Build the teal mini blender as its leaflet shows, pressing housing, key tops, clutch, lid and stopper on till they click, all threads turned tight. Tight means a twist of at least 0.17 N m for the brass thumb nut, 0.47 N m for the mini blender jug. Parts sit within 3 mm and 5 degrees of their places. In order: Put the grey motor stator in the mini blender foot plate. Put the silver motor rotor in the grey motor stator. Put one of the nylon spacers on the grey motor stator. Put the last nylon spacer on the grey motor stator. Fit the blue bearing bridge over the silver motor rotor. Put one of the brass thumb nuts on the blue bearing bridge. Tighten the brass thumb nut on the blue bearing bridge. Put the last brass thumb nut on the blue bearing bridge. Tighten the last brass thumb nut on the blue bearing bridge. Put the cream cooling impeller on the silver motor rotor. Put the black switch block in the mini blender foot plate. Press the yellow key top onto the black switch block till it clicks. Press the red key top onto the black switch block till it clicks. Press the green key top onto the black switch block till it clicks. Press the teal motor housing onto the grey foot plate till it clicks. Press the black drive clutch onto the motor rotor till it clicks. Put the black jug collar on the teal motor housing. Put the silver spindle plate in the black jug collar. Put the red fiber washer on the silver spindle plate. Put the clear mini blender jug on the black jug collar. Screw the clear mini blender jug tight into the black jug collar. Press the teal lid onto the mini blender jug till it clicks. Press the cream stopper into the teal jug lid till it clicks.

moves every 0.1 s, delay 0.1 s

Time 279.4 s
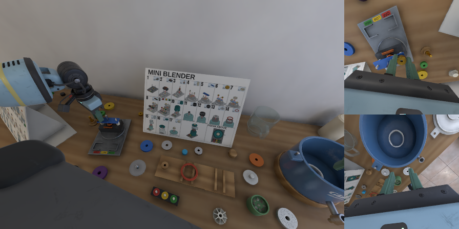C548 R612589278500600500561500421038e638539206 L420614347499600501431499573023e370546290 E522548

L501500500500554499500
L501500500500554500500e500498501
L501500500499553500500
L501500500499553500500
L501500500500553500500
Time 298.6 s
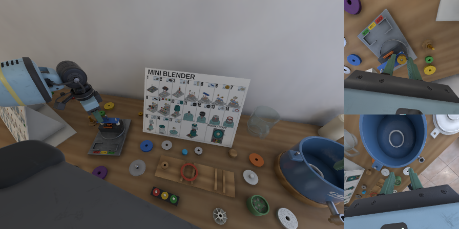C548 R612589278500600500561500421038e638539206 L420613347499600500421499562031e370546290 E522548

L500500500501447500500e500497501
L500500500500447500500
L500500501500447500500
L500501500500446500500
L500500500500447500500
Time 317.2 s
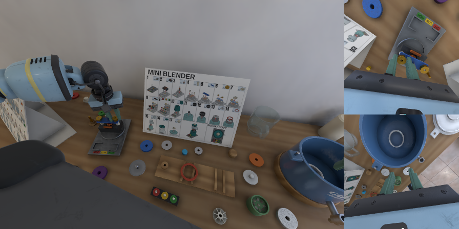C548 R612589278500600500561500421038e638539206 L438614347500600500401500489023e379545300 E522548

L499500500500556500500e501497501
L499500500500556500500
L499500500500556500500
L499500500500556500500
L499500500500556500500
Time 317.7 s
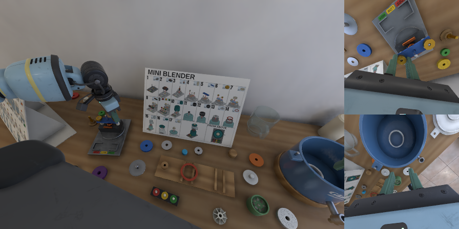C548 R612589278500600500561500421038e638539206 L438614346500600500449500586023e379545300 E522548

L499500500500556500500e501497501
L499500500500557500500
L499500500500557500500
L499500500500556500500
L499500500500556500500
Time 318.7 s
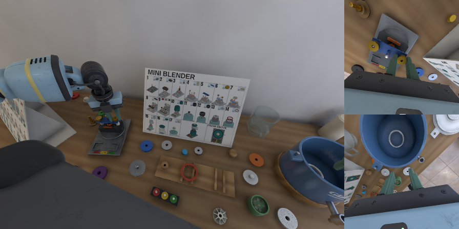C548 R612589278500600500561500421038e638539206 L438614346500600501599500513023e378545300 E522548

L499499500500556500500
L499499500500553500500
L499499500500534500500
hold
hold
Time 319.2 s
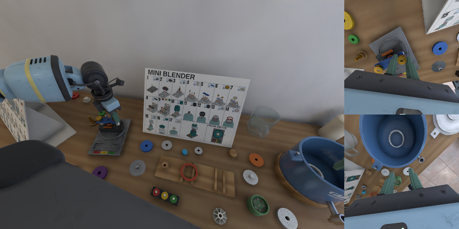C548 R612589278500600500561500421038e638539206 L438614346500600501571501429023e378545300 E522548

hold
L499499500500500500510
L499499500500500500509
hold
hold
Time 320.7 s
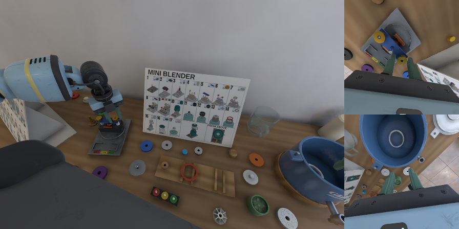C548 R612589279500600501561500421038e638539206 L438614347500600501577499564032e378545300 E522548

L500501499500447500500
L500500500500447500500
L500500500499447500500e502498502
L500500500500447500500
L500499500500447500500
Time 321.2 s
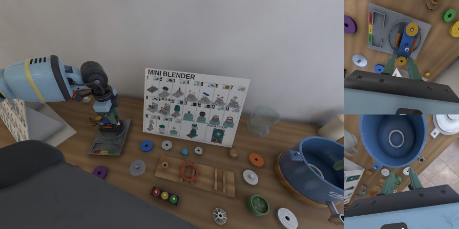C548 R612589278500600500561500421038e638539206 L438613346500600501479499598032e378544300 E522548

L500500500500447500500
L500500501500447500500
L500500500500447501500e502498502
L500500500500447500500
L500500500500447500500
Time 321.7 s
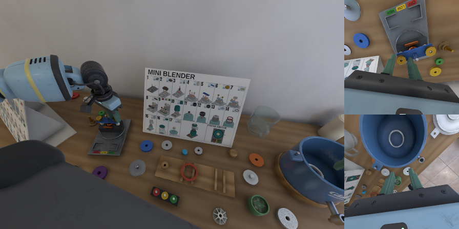C548 R612589278500600500561500421038e638539206 L438613347500600501407500537032e378544300 E522548

L499500499499446500500
L500500500500447500500
L500500500500447500500e500498500
L500500500500447500500
L500500500500447500500
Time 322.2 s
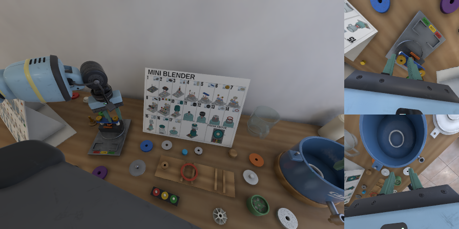C548 R612589279500600501561500421038e638539206 L438613347500600501418501443032e378545300 E522548

L500501500499447500500
L500500500500447500500
L500499500500447501500e502498502
L500500500500458501500
L501500501500479500500
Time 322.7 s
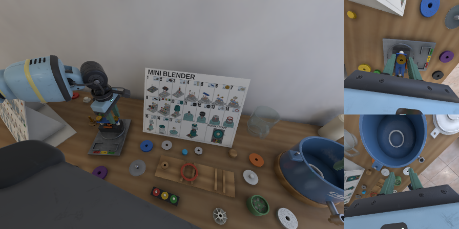C548 R612589278500600500561500421038e638539206 L438613346500600501490501401032e378545300 E522548

hold
L500500500
L500500499500500500493
hold
L500500500500500500493
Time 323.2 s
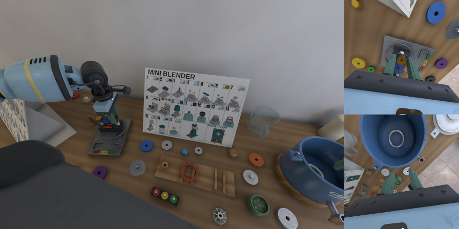C548 R612589278500600500561500421038e638539206 L438613346500600501501501400025e378545300 E522548

L500500500500501500493
hold
L500500500500500500493
L500500500500511500500
L500500500500532500500
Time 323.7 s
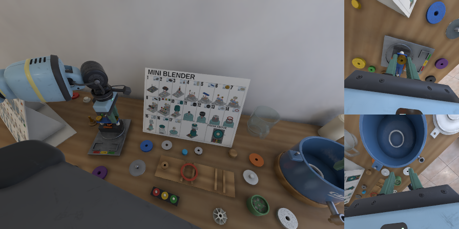C548 R612589278500600500561500421038e638539206 L438613346500600501494501400023e378545300 E522548

L500500500500548500500
L500500500500553500500
L500500500500553500500e501497501
L500500500500553500500
L500500500500553500500
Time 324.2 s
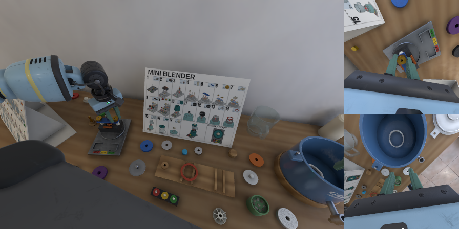C548 R612589278500600500561500421038e638539206 L438614346500600501422500437023e379545300 E522548

L499500500500553500500
L499500500500553500500
L499500500500553500500
L499500500500553500500e501497501
L499500500500554500500
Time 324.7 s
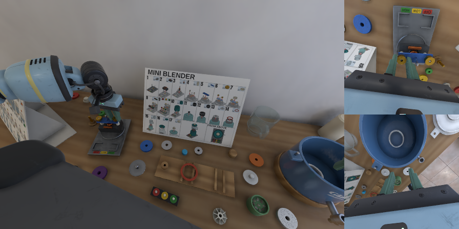C548 R612589278500600500561500421038e638539206 L438614346500600501408500539023e378545300 E522548

L499500500500554500500
L499500500500553500500
L499500500500553500500
L499500500500553500500e500498500
L499500500500553500500
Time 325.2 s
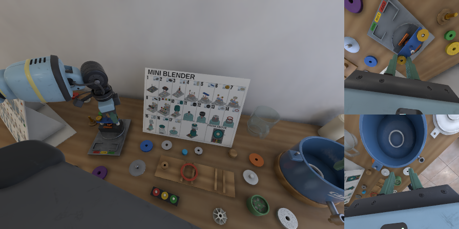C548 R612589278500600500561500421038e638539206 L438614346500600501482499598023e378545300 E522548

L499499500500553500500
L499499500500553500500
L499499500500553500500e500498500
L499499500500553500500
L499499500500553500500
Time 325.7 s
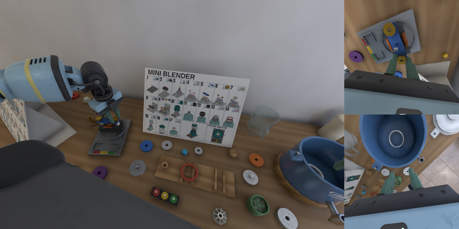C548 R612589278500600500561500421038e638539206 L438614346500600501572499570023e378545300 E522548

L499499500500553500500
L499499500500554500500e501497501
L499499500500554500500
L499499500500553500500
L499499500500553500500
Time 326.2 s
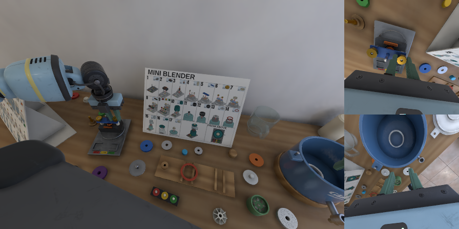C548 R612589278500600500561500421038e638539206 L438614346500600501598500478023e378544300 E522548

L499499500500553500500
L499499500500541500500
L499499500500520500500
hold
L499499500500501500500
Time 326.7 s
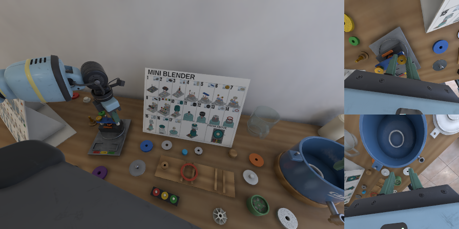C548 R612589278500600500561500421038e638539206 L438614346500600501571501429023e378545300 E522548

hold
hold
L499499500500499500510
L499499500500499500508
hold
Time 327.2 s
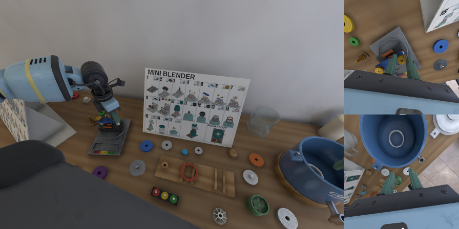C548 R612589278500600500561500421038e638539206 L438614346500600501570501429033e378545300 E522548

hold
L501500500500488500500e501497501
L501500500500467500500
L500500500500452500500
L500501500499448500500
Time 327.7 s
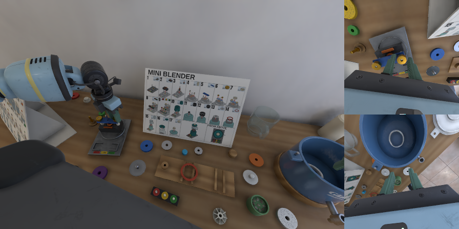C548 R612589279500600500561500421038e638539206 L438614346500600501593500463031e379545300 E522548

L500500500500447500500e501498501
L500500500500447500500
L500499500500447500500
L500500500500447500500
L500500500500446500500
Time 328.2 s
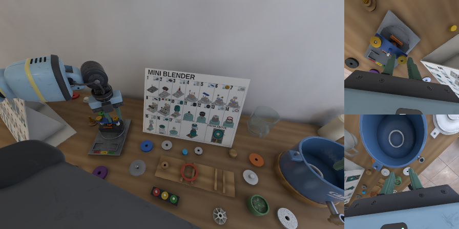C548 R612589279500600500561500421038e638539206 L438614347500600500583500556031e379545300 E522548

L500500500500446500500
L500500500500447500500e501498501
L500500500500447500500
L500500500500447500500
L500500500500447500500
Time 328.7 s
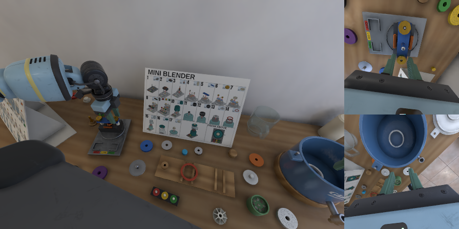C548 R612589278500600500561500421038e638539206 L438614346500600500498500600031e378545300 E522548

L500500500500447500500
L500500499500447500500e500498500
L500500500500447501500
L500499500500447500500
L500500500500447500500
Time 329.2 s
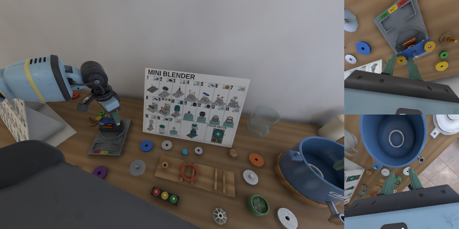C548 R612589278500600500561500421038e638539206 L438613346500600501416500554031e378545300 E522548

L500500500500447500500
L500500500500447500500e501498501
L500500500500447500500
L500500500500447500500
L500500500499446500500
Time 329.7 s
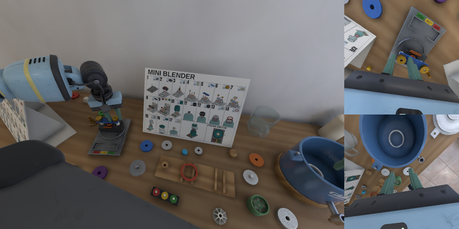C548 R612589278500600500561500421038e638539206 L438613346500600501408501461031e378545300 E522548

L500500500499446500500
L500500501500447501500e502498502
L500500500500447501500
L501500500500447500500
L500501499500459500500
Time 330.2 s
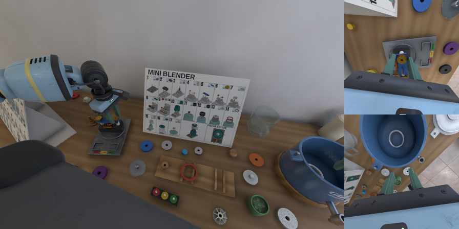C548 R612589278500600500561500421038e638539206 L438614346500600500482500402031e378545300 E522548

L500500500500480500500
hold
hold
L500500500500500500493
hold
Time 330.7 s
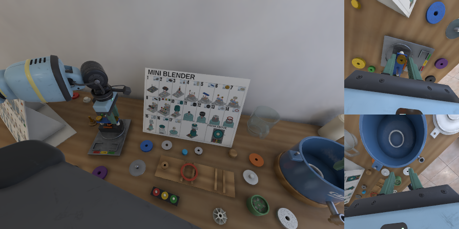C548 R612589278500600500561500421038e638539206 L438614346500600500500500400029e378545300 E522548

L500500500500500500493
hold
L500500500500500500493
hold
L500500500500512500500
L500500500500533500500
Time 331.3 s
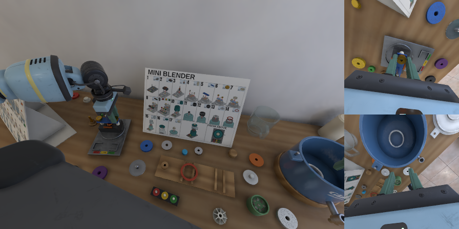C548 R612589278500600500561500421038e638539206 L438614346500600500494500400024e378546300 E522548

L500500500500548500500e501497501
L500500500500552500500
L500500500500553500500
L500500500500553500500
L500500500500553500500
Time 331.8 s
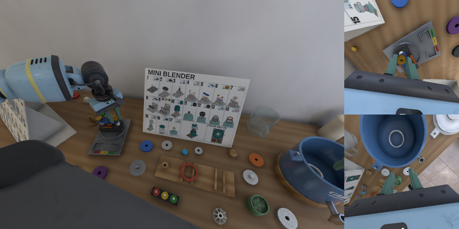C548 R612589279500600500561500421038e638539206 L438614347500600500416500445024e379545300 E522548

L500500500500553499500e500499500
L499500500500554499500
L499500500500553500500
L499500500500553500500
L499500500500553499500e500497500
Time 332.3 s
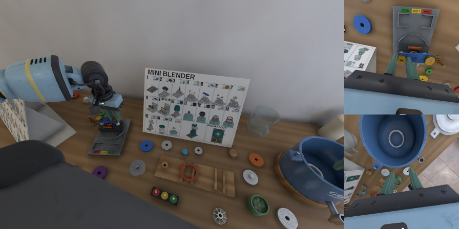C548 R612589278500600500561500421038e638539206 L438614346500600500405500530024e378545300 E522548

L499500500500553499500
L499500500500553500500
L499500500500553500500
L499500500500553500500
L499500500500554500500e501497501
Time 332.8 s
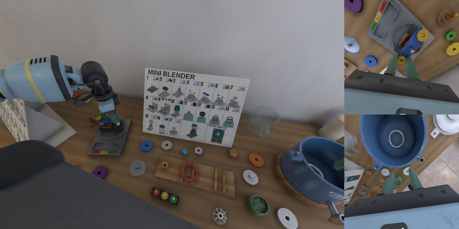C548 R612589278500600500561500421038e638539206 L439614346500600501472500596024e378545300 E522548

L499500500500553500500
L499500500500553500500
L499500500500553500500
L499499500500553500500
L499499500500553500500
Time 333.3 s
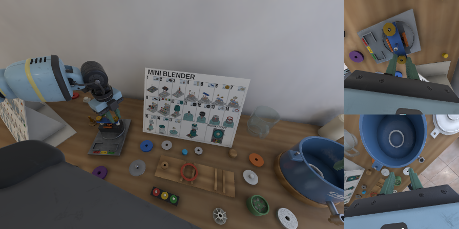C548 R612589278500600500561500421038e638539206 L438614346500600500572500570024e379545300 E522548

L499499500500553500500e500498500
L499499500500554500500
L499499500500553499500
L499499500500553499500
L499499500500553500500e501497501
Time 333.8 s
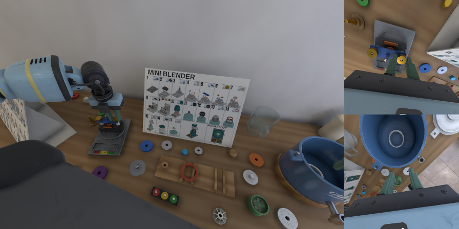C548 R612589278500600500561500421038e638539206 L438614346500600500598500479024e378545300 E522548

L499499500500553500500
L499499500500542500500
L499499500500521500500
hold
hold
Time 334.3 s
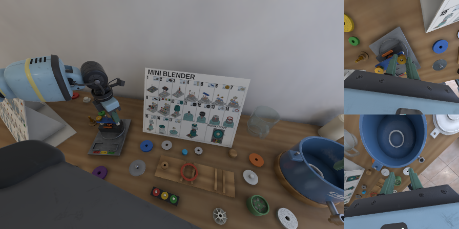C548 R612589278500600500561500421038e638539206 L438614346500600500570500429024e379544300 E522548

L500499500500500500510
L500499500500500500508
hold
hold
L500500500500496500500
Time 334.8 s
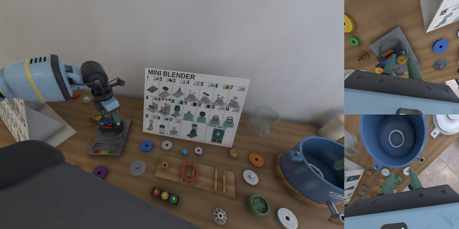C548 R612589278500600500561500421038e638539206 L438613346500600500570500429032e379544300 E522548

L500500500500476500500
L500501500500456500500
L500500500500446500500e500498500
L500500500500444500500
L500500500500444500500
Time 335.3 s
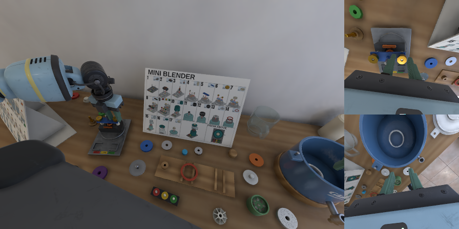C548 R612589279500600501561500421038e638539206 L438614347500600501600500495032e379544300 E522548

L500501500500444500500
L500499500500444500500
L500500500500444500500e501498501
L500500500500444500500
L500500500500444500500
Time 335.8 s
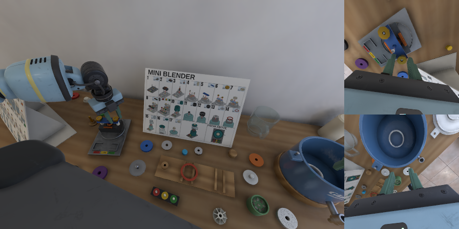C548 R612589278500600500561500421038e638539206 L438614347500600501555499584032e379544300 E522548

L500500500500444500500
L500500500500444500500
L500500500500444500500e501498501
L500500500500444500500
L500499500500444500500
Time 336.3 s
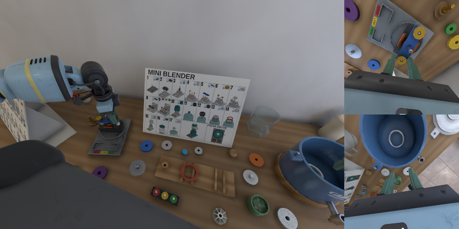C548 R612589278500600500561500421038e638539206 L438614347500600501456499590032e378545300 E522548

L500500500500443500500
L500500500500443500500
L500500500500444500500e501498501
L500500500500444500500
L500500500500444500500
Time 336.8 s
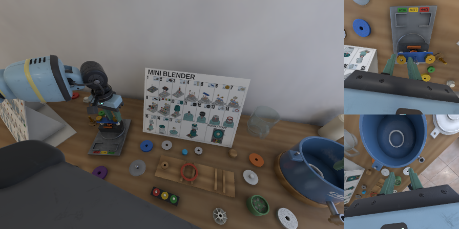C548 R612589278500600500561500421038e638539206 L438613346500600501400500508032e378545300 E522548

L499500500499444500500
L500500500499444500500
L500500500500444500500e501498501
L500500500500444501500
L500500500500443501500
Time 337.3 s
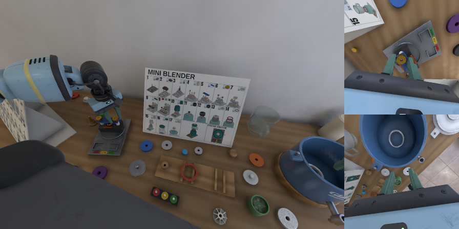C548 R612589278500600500561500421038e638539206 L438613346500600501434501425032e378545300 E522548

L500500500500447500500
L500500500500467500500
L500500500500488500500
hold
L500500500500500500493
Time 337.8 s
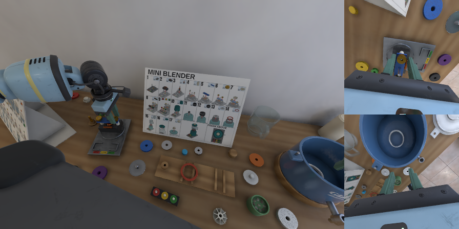C548 R612589278500600500561500421038e638539206 L438613346500600501490501401032e378545300 E522548

hold
L500500500500500500493
hold
L500500500500504500493
L500500500500523500500
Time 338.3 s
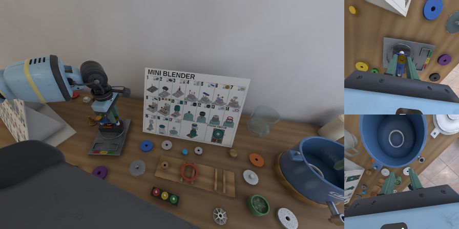C548 R612589278500600500561500421038e638539206 L438613346500600501488501401023e378545300 E522548

L500500500500544500493e500497500
L500500500500554500500
L500500500500556500500
L500500499500556500500
L500500499500556500500
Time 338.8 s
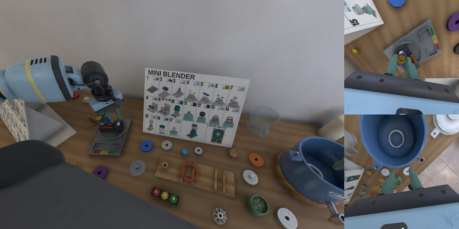C548 R612589279500600500561500421038e638539206 L438614347500600501419500442023e379545300 E522548

L500500499500556500500e501497501
L500500499500557500500
L500500499500557500500
L499500499500556500500
L499500499500556500500
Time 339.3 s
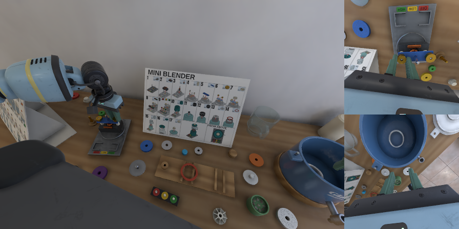C548 R612589278500600500561500421038e638539206 L439614347500600501413499550023e379545300 E522548

L499500499499556500500e501497501
L499500499499556500500
L499500499500556500500
L499500500500556500500
L499500500500556500500
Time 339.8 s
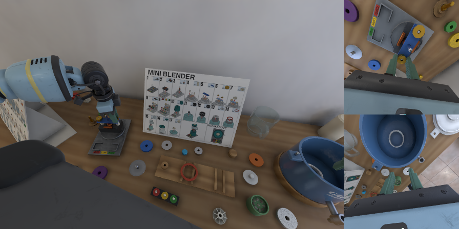C548 R612589279500600500561500421038e638539206 L439614347500600501488499599023e379545300 E522548

L498499500500556500500e500498500
L498499500500556500500
L499499500500557500500
L499499500500557500500
L499499501500556500500e501498501
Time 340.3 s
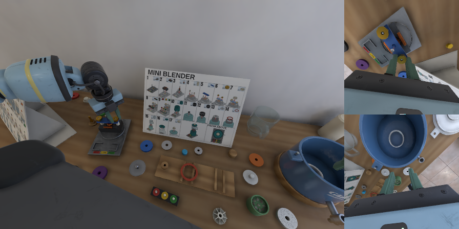C548 R612589278500600500561500421038e638539206 L439614346500600501580499560023e378545300 E522548

L499499501500556500500
L499499501500556500500
L499499501500556500500
L499499501500556500500e501498501
L500499501500552500500
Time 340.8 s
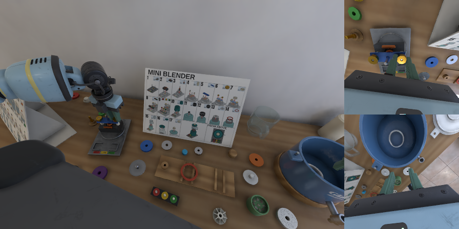C548 R612589278500600500561500421038e638539206 L438614346500600500588500453023e379545300 E522548

L500499501500533500500
L500499501500513500500
hold
hold
L500499501500499499510
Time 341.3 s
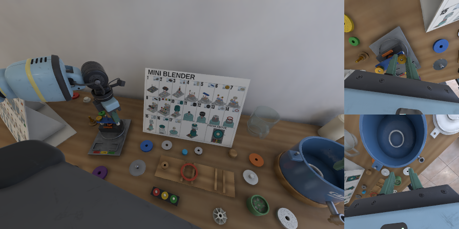C548 R612589279500600500561500421038e638539206 L438614346500600500570500429023e379544301 E522548

L500499501500499499509
hold
hold
L500500499500496500500
L500500499500478501500
